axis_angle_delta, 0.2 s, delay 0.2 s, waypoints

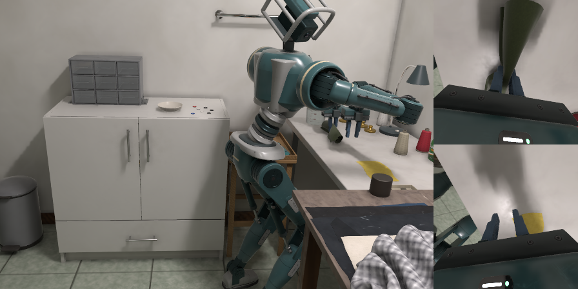R 349 -76 863, 1 0 -100, 95 -30 1, 30. L 443 174 799, 7 -3 -100, 95 -30 8, 13. Base. Camera -842 -1400 1416, 36 87 -35, 93 -37 4

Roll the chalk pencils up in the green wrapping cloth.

right position: 0.0 0.0 0.0
left position: 4.3 -0.2 0.4; rotation: -0.29 -0.96 0.00 12.7; gripper: 1.0
base: 0.0 0.0 0.0
